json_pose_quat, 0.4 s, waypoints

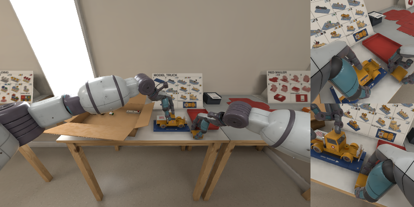R 744 -232 27, 0 34 -94, 100 0 1, 24, tips 21 27 153, 22 89 155, 9 56 79. L 798 -93 114, -24 -37 -90, -92 39 8, 34, tips 21 -21 153, 21 -95 154, 9 -54 93. Base. Head 0 28. Camera 264 0 469, 88 0 -47, 0 -100 0
{"right": {"position": [0.744, -0.232, 0.027], "rotation": [0.120, -0.696, -0.697, -0.124], "gripper": 0.024, "thumb": [0.021, 0.027, 0.153], "index": [0.022, 0.089, 0.155], "middle": [0.009, 0.056, 0.079]}, "left": {"position": [0.798, -0.093, 0.114], "rotation": [0.206, 0.545, -0.808, 0.089], "gripper": 0.034, "thumb": [0.021, -0.021, 0.153], "index": [0.021, -0.095, 0.154], "middle": [0.009, -0.054, 0.093]}, "base": [0.000, 0.000, 0.000], "head": [-0.001, 0.488]}

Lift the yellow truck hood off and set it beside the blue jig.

{"right": {"position": [0.744, -0.232, 0.049], "gripper": 0.035, "thumb": [0.021, 0.018, 0.153], "index": [0.021, 0.098, 0.155], "middle": [0.009, 0.054, 0.085]}, "left": {"position": [0.798, -0.093, 0.107], "rotation": [0.210, 0.547, -0.806, 0.082], "gripper": 0.036, "index": [0.020, -0.100, 0.155], "middle": [0.009, -0.055, 0.093]}}
